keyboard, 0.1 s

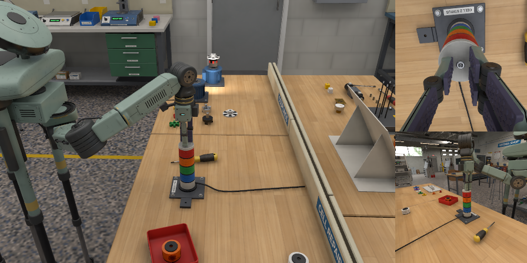R -53 628 1059, 0 100 0, 15 0 99, 19. Base. Camera 848, -1 49 87, 100 2 0

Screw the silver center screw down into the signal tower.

> a1 w1 q9
